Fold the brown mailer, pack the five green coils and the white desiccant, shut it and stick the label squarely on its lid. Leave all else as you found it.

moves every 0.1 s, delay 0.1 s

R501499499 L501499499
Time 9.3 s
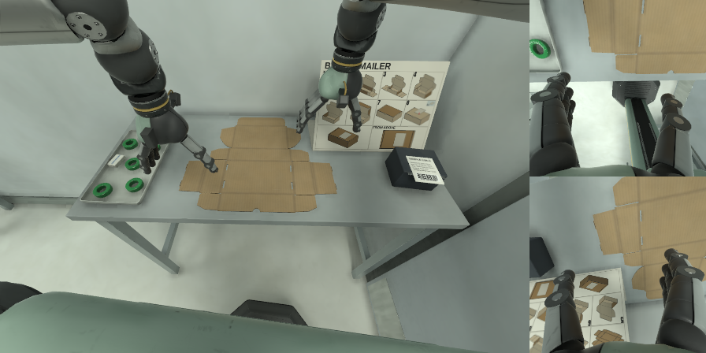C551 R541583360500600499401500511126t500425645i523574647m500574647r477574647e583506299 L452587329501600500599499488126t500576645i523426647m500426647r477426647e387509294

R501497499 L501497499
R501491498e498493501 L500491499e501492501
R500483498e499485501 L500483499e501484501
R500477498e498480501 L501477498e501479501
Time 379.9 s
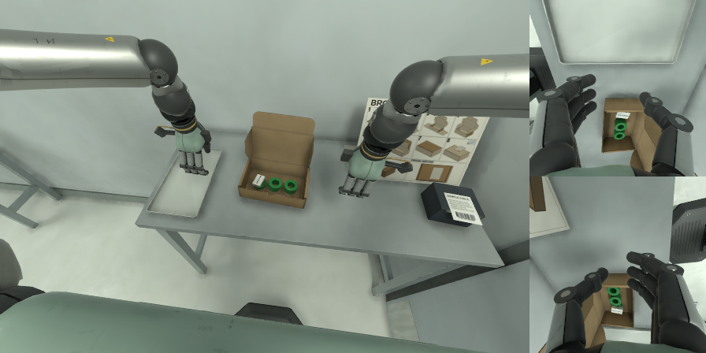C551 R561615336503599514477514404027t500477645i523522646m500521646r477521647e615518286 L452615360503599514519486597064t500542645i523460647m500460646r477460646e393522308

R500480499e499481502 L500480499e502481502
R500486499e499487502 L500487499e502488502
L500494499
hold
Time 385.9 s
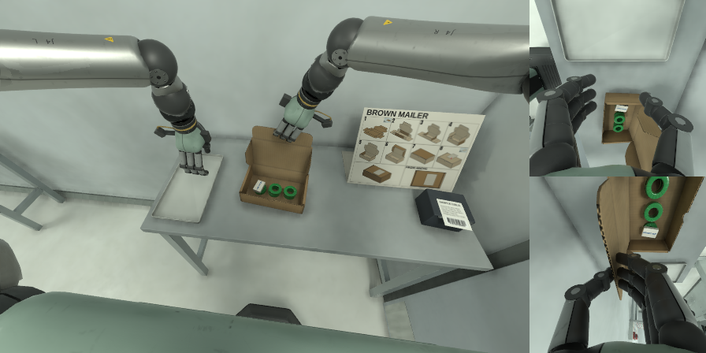C552 R513603376469590529476522406000t500490645i523505647m500505645r477504647e591523304 L452615360503599514519486597064t500542645i523460647m500460646r477460646e393522308

R499503497513493495500
R501506499515493494500
R501509499516494493500i500481490m500489495r500484491
R501513498517496492500
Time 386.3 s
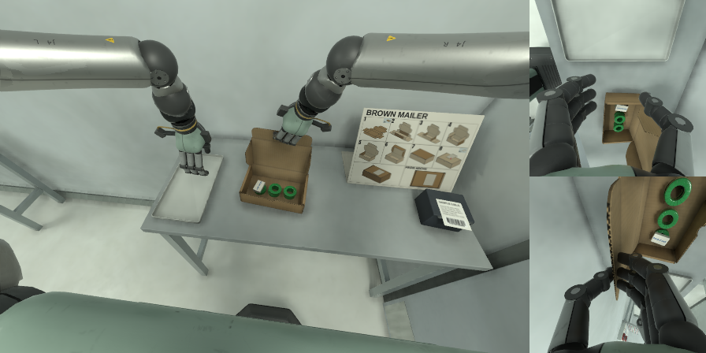C551 R513604376472584546487544411000t500490645i523507647m500505645r477502646e594523303 L452616360503599514519486597064t500542645i523460647m500460646r477460646e394522308

R501516499517496492500
R501519500516497492500i500479490r500487493
R501521500517497492500
R501521500517498492500e491510507
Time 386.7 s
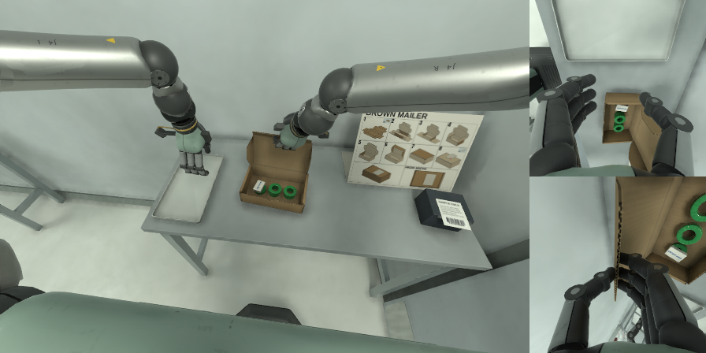C551 R513609377479572566496567426000t500491644i523506647m500505645r477503646e593525305 L452616360503599514519486597064t500542645i523460647m500460646r477460646e394522308

R501519499516498492500r500484492
R501518500516499492500
R501518501517500492500t500526484m500487494r500482490
R501518501517500492500
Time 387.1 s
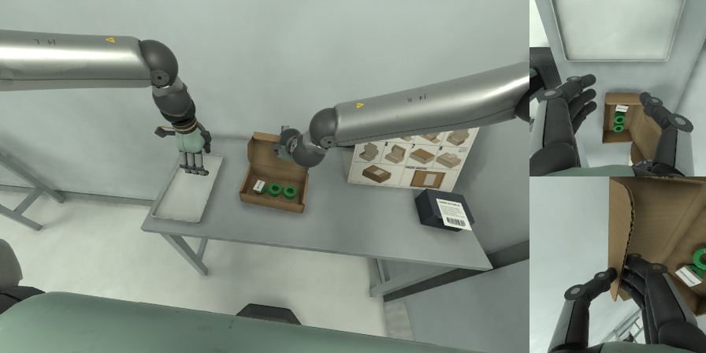C551 R514615378485554582506584446000t500491643i523506647m500506646r477504647e589530308 L452615360503599514519486597064t500542645i523460647m500460646r477460646e394522308

R501517501516500492500
R501517502516500492500
R501517502517501492500
R501511500
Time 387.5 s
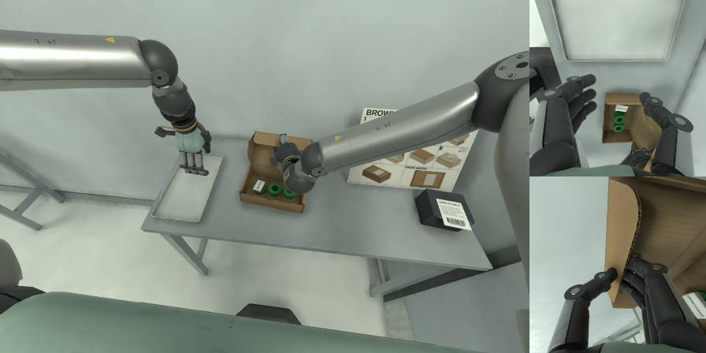C551 R514620379490533594515594469000t500492643i523506647m500506646r477505647e578535312 L452615360503599514519486597064t500542645i523460647m500460646r477460646e394522308

R500501497496500500500
R500494495488499504500t500524486i500479488m500486492r500480489e524498493
R500491494485499506500e525498493
R500490494484500507500e522496492
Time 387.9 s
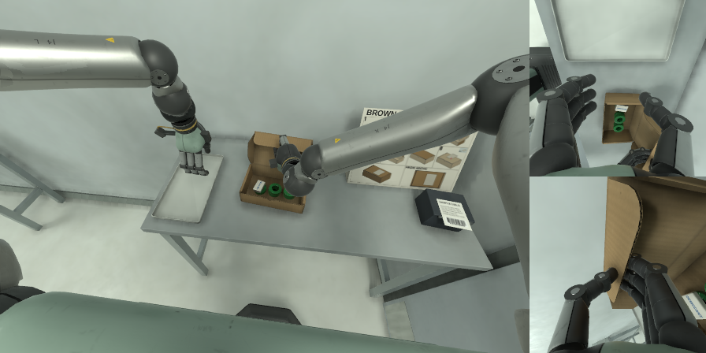C551 R513617377487545588511589456000t500492643i523506647m500507646r477505647e585534310 L452615360503599514519486597064t500542645i523460647m500460646r477460646e394522308

R500489495484501507500
R500489496485501506500
R500488495485501507500
R500487495485501508500
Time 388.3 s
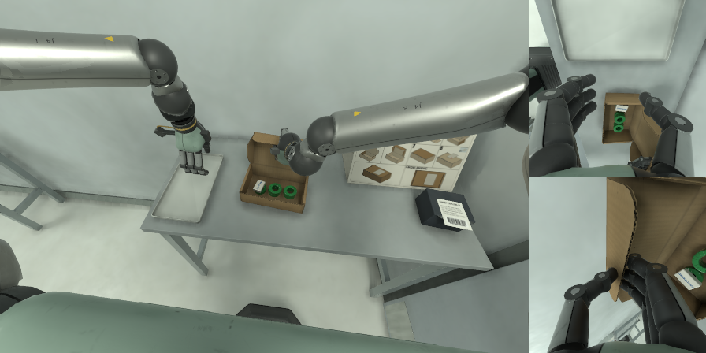C551 R513613375483560578502580440000t500492643i523506647m500506646r477505647e592531306 L452615360503599514519486597064t500542645i523460647m500460646r477460646e394522308

R501487495486501507500
R501490496489501505500
hold
R501498499499500501500
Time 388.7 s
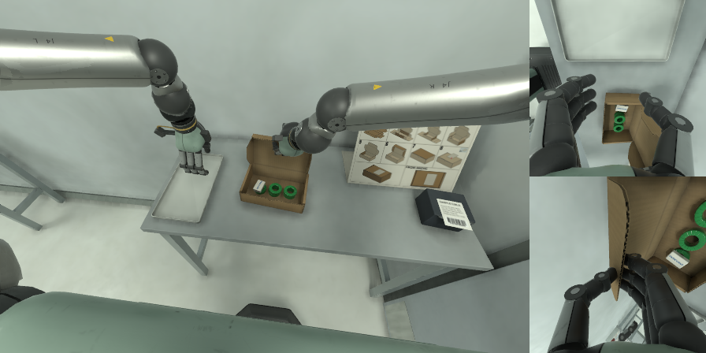C551 R513609373479570568496569428000t500492643i523506647m500506646r477505647e595528304 L452615360503599514519486597064t500542645i523460647m500460646r477460646e394522308

hold
hold
R501498499499500500500t500513494i500489495m500493497r500489495
R501498498t500501500i500499500m500499500r500499500
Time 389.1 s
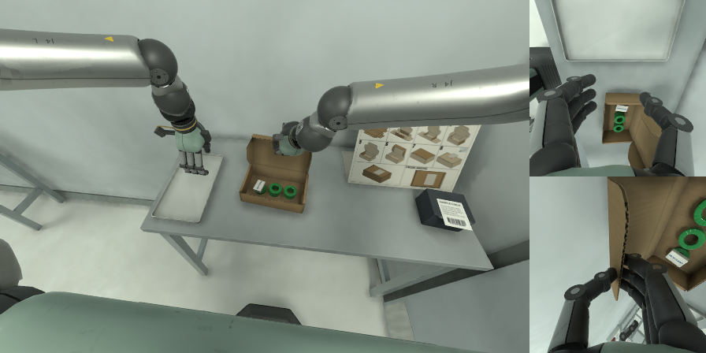C551 R513609373478570568496569427000t500491643i523506647m500506646r477505647e595528304 L452615360503599514519486597064t500542645i523460647m500460646r477460646e394522308

R500498498499500500500t500499500i500501500m500501500r500501500
R500498498
R500498498499500501500t500500499i500500499m500501499r500501499
R500497497498500501500t500499499i500501499m500501499
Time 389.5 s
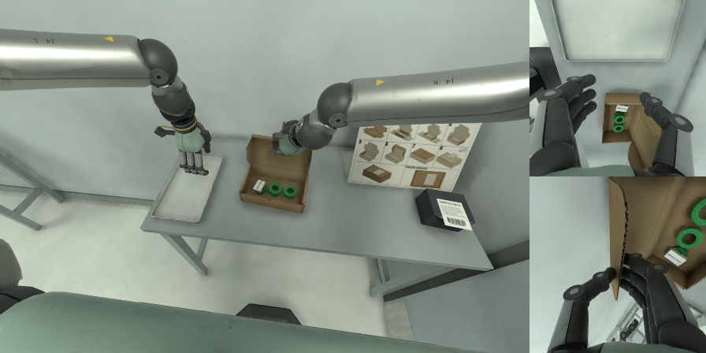C551 R513609373478571567496568426001t500489644i523508647m500508646r477507648e596528304 L452615360503599514519486597064t500542645i523460647m500460646r477460646e394522308

R499494492497500500500t500495499i500505499m500505499r500505499
R498489486495500500500t500489501i500512499m500510500r500512499
R497486484492500500500t500485501i500514499m500512501r500515499e497486497
R499485489489500501500t500485502i500514500m500513501r500515500e496486497
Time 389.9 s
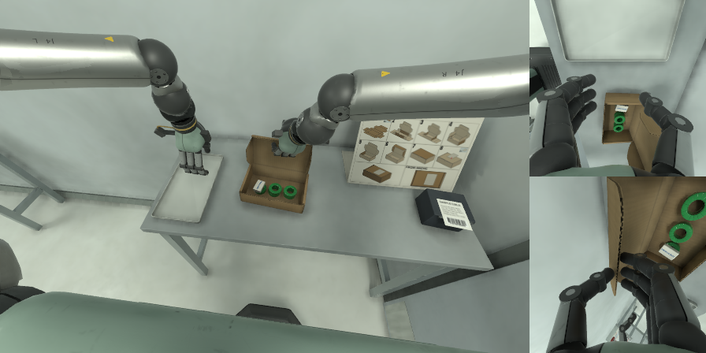C551 R512605368478576561496561421017t500482644i523517646m500516646r477516646e595524303 L452615360503599514519486597064t500542645i523460647m500460646r477460646e394522308

R502487501484502502500t500486501i500512500m500512501r500513500
R507489513480504503500t500487500i500511500m500512500r500512500
R509490519479505504500t500487500i500511500m500512500r500512500
R508490520479505504500t500488500i500511500m500512500r500511500
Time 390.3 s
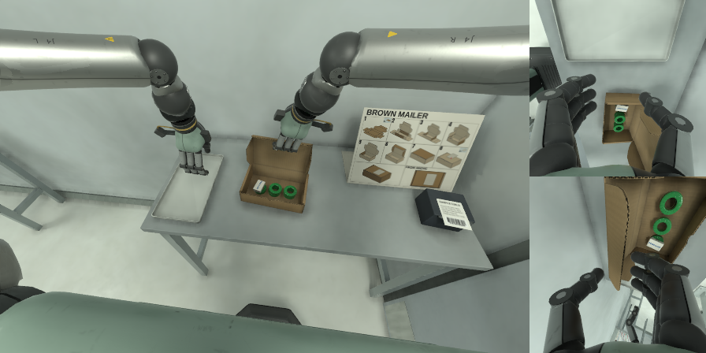C551 R514600372477589539489537408046t500466645i523531646m500530646r477531646e591521303 L452615360503599514519486597064t500542645i523460647m500460646r477460646e394522308

R509491519479505504500t500492500m500508500
R508490518480505504500t500496500
R508491516481504503500t500499500
R507493515482504503500t500501500e443499511
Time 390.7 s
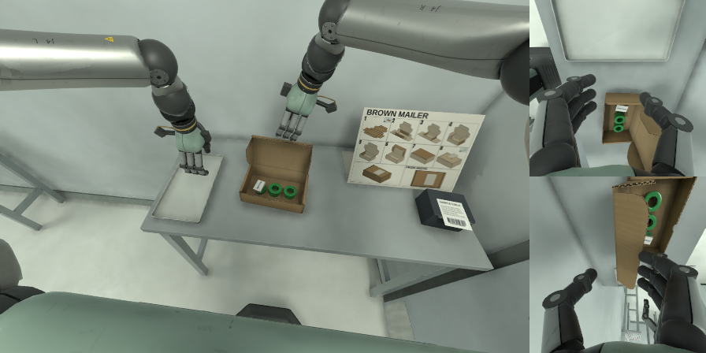C551 R517597380474596511482506402060t500460645i523538646m500537646r477538646e577522308 L452615360503599514519486597064t500542645i523460647m500460646r477460646e393522308

R505493512488504503500e450499507
R502492506
hold
R503499497500500500500
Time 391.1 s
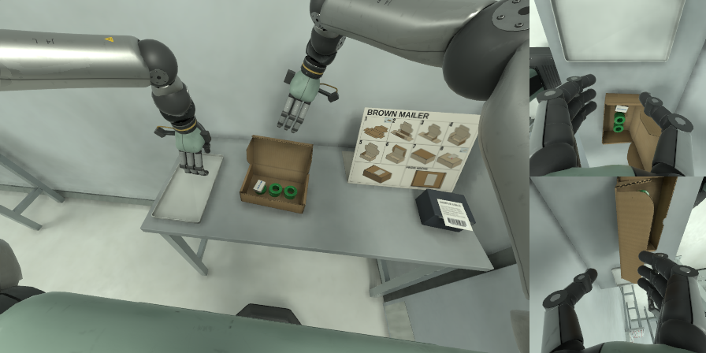C552 R518595384472596501478495403060t500460645i523538646m500538646r477538646e566521309 L452615360503599514519486597064t500542645i523460647m500460646r477460646e394522307

hold
hold
R501511500500500498500
R502520500500501497500
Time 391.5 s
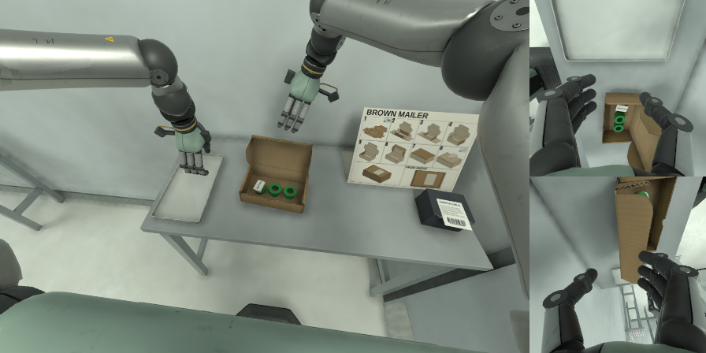C551 R519597384473596501478495403060t500460645i523538646m500538646r477538646e564522310 L452615360503599514519486597064t500542645i523460647m500460646r477460646e394522308

R500521493499501496500
R498516484499500496500
R496512477499500497500
R496510475499500497500
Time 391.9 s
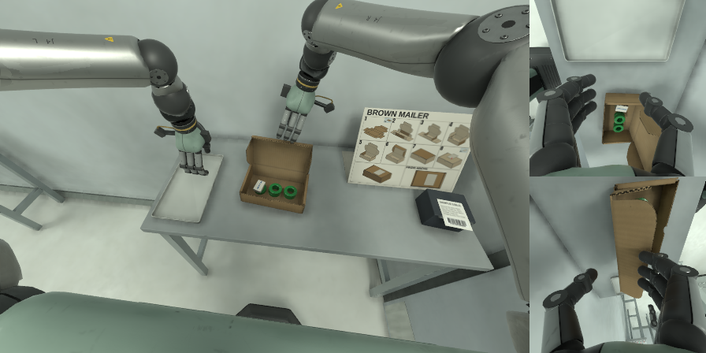C552 R517605379478598500477495403060t500460645i523538646m500538646r477538646e567524310 L452615360503599514519486597064t500542645i523460647m500460646r477460646e394522307

R496511476500500497500
R495512477499500497500
R495513477498500497500i500501501
R495515479498500497500
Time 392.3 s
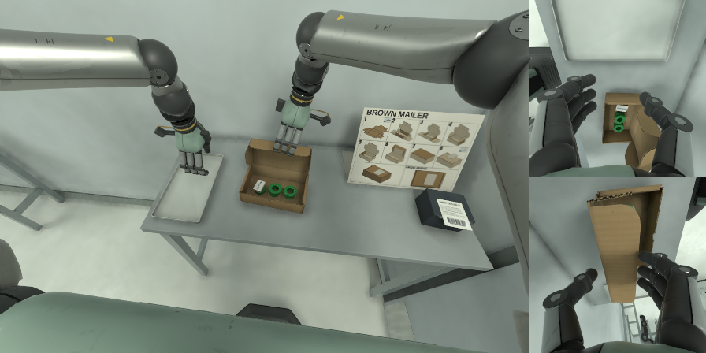C551 R515610369483599498477494403060t500460645i523538646m500538646r477538646e572524310 L452615360503599514519486597064t500542645i523460647m500460646r477460646e394522308

R496516479498499497500
R496522478497499497500
R496527480495499497500t500498502
R497531484493499498500t500494503
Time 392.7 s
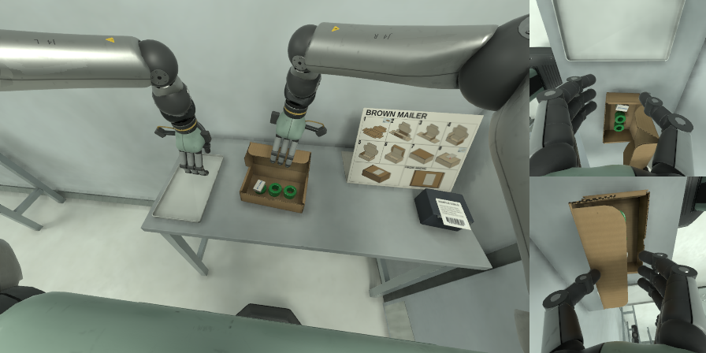C551 R513614362488599499477496403049t500471641i523538647m500538646r477538646e573525312 L452615361503599514519486597064t500542645i523460647m500460646r477460646e394522310

R498533489492500498500t500487505
R499531493492500498500t500478506
R500526494493499498500t500474505
R499520491494499498500t500477503
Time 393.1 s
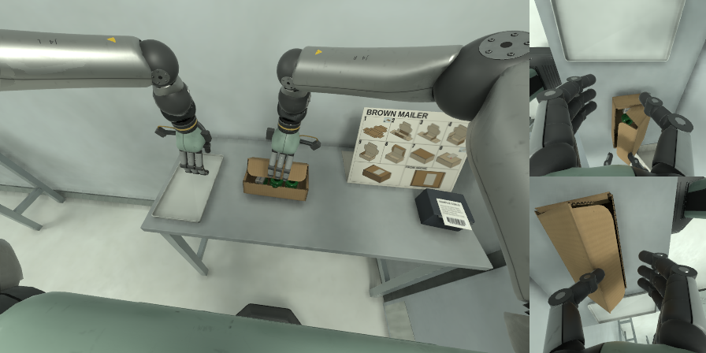C552 R512625356492599489478488403056t500464645i523538647m500538646r477538646e568531312 L452616360503599514519486597064t500542645i523460647m500460646r477460646e394522308

R499509492t500483500
R500502495499500500500t500489500
R502500499t500493499
Rt500496499
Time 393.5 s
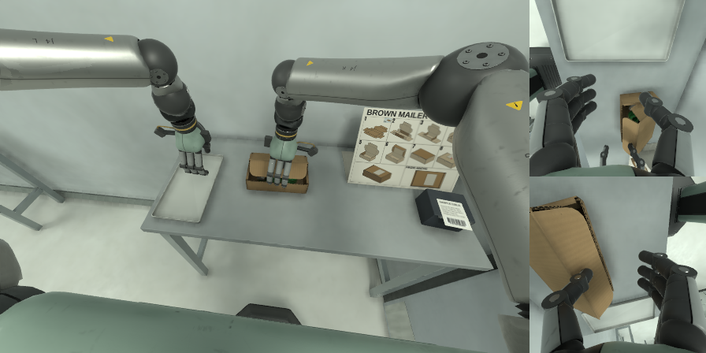C551 R511627355493599487478486404068t500452646i523538647m500538646r477538646e567533313 L452615360503599514519486597064t500542645i523460647m500460646r477460646e394522308

Rt500498499
Rt500500499
Rt500501500
Rt500502500
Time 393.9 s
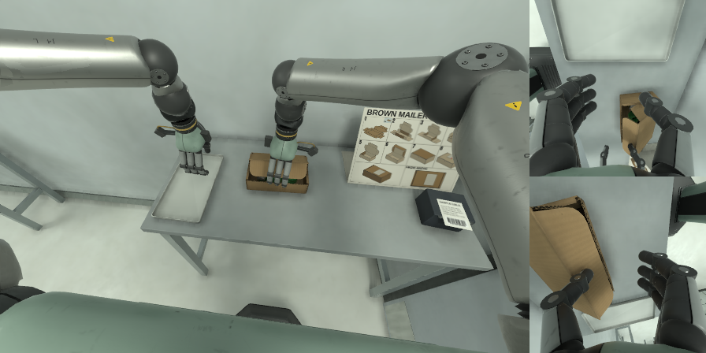C551 R511628355493599487478486404066t500454645i523538647m500538646r477538646e567533313 L452615360503599514519486597064t500542645i523460647m500460646r477460646e394522308

Rt500502500
Rt500503500
Rt500503500
Rt500503500
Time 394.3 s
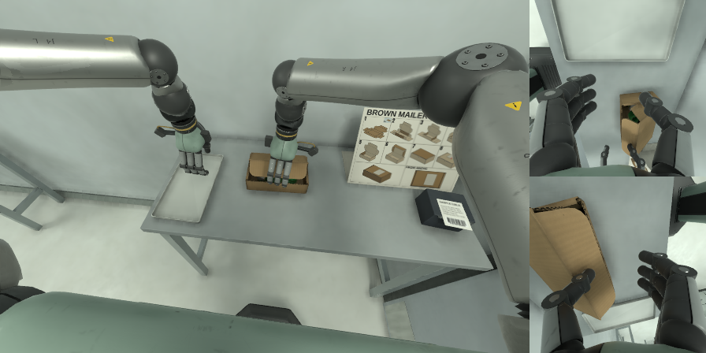C551 R512628355493599487478486404062t500458645i523538647m500538646r477538646e566533313 L452615360503599514519486597064t500542645i523460647m500460646r477460646e394522308

hold
Rt500502500
hold
hold
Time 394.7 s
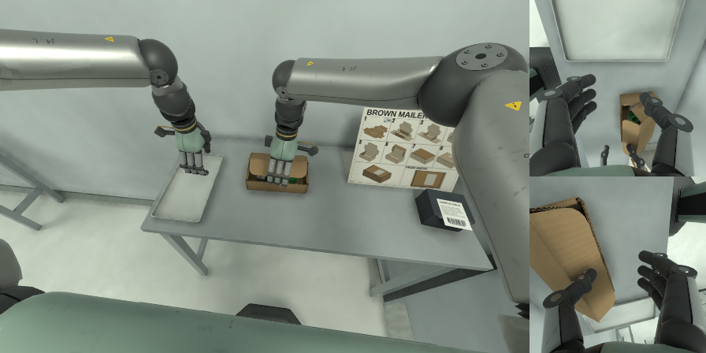C551 R511628355493599487478486404060t500460645i523538647m500538646r477538646e566533313 L452615360503599514519486597064t500542645i523460647m500460646r477460646e394522308

hold
R501490501
R501480505e490484497
R501473510e484479496
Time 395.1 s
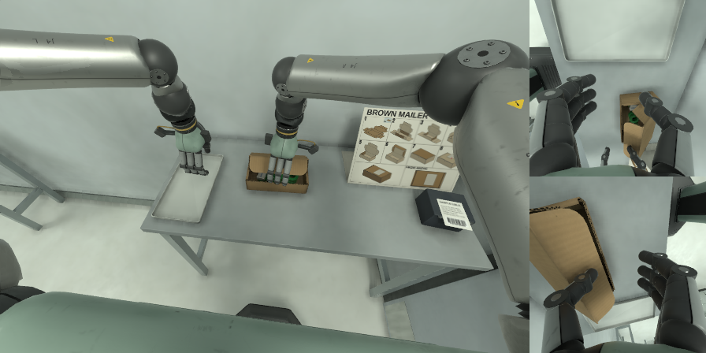C552 R512622357494599487478485404059t500461645i523538647m500538646r477538646e565529312 L452615360503599514519486597064t500542645i523460647m500460646r477460646e394522308

R502471514e481483496
R503472519500499501500e479489497
R505474524501498501500
R507483529503495502500
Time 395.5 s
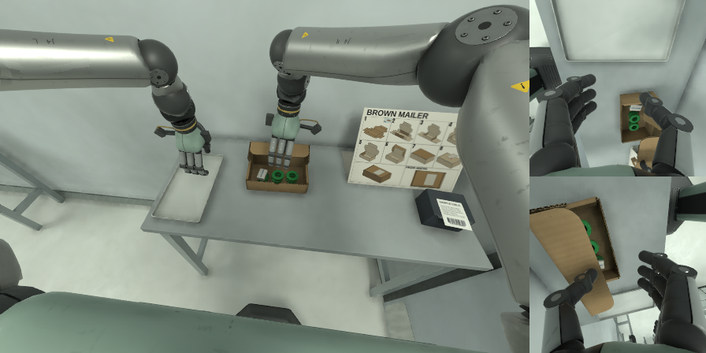C551 R513612365493599487479486403059t500461645i523538647m500538646r477538646e557523311 L452615360503599514519486597064t500542645i523460647m500460646r477460646e394522308

R508491532505493503500
R508494533506493503500
R508494531506493503500
R505495518
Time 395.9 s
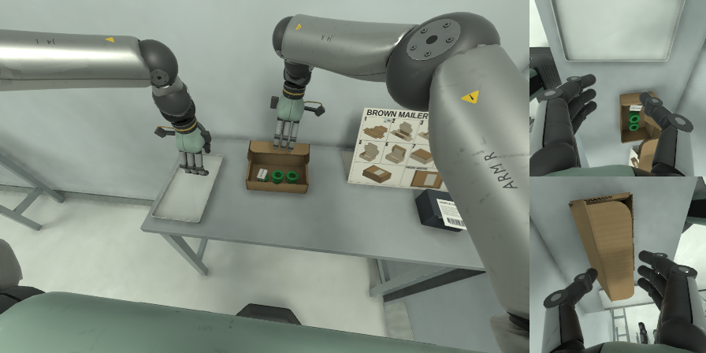C552 R515609380489599493491492401059t500461645i523538647m500538646r477538646e548526311 L452615360503599514519486597064t500542645i523460647m500460646r477460646e394522308

hold
R501499498501499500500
hold
hold
